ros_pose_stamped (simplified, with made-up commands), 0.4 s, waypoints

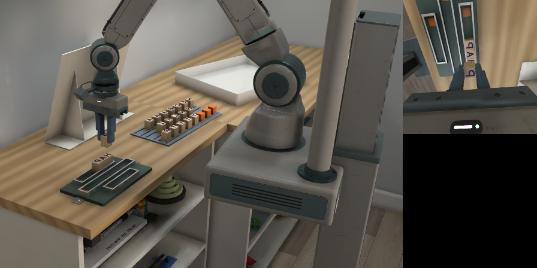R 480 116 899, 0 0 -100, 99 -13 0, 21. Base. Camera -176 1294 1505, 29 -87 -40, -94 -34 5
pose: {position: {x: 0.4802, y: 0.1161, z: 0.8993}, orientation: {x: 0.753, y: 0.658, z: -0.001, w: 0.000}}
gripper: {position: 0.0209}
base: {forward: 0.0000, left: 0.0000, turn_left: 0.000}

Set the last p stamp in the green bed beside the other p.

pose: {position: {x: 0.4899, y: 0.1773, z: 0.8767}, orientation: {x: 0.750, y: 0.661, z: -0.001, w: 0.000}}
gripper: {position: 0.0128}
